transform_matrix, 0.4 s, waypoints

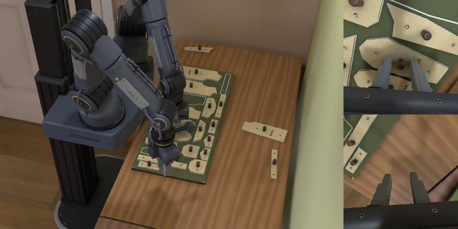R 333 -331 125, 0 0 -100, 71 -71 0, 30. L 294 -77 34, 0 1 -100, -97 -26 0, 30. Base. Camera 612 -1298 1294, -19 71 -68, 97 26 0
right matrix: 0.707 0.707 0.004 0.333 0.707 -0.707 0.000 -0.331 0.003 0.002 -1.000 0.125; gripper: 0.030
left matrix: 0.257 -0.966 -0.002 0.294 -0.966 -0.257 0.014 -0.077 -0.014 -0.002 -1.000 0.034; gripper: 0.030
base: 0.000 0.000 0.000

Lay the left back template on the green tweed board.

left matrix: 0.240 -0.971 -0.003 0.303 -0.971 -0.240 0.015 -0.074 -0.015 -0.001 -1.000 0.061
